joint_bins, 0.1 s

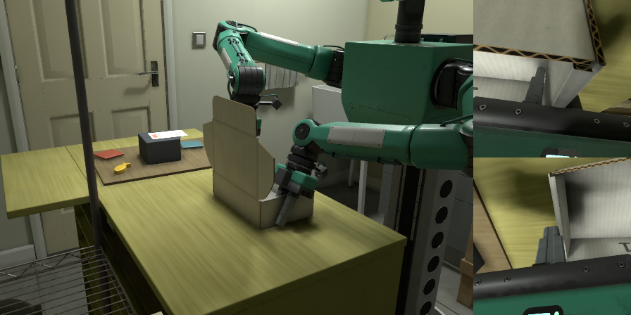R joints 108 24 -109 100 100 -88 72, 567 -103 113, 1 -22 -98, 0 98 -22, 0. L joints 83 37 -96 114 -129 80 -99, 601 135 20, 48 5 -88, 0 100 5, 22. Torso joints 656. Base. Camera 1119 846 463, -47 -82 -32, -87 50 0

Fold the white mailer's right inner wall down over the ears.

132 140 131 141 131 128 129 0 130 129 130 131 131 130 128 54 128 128 128 128
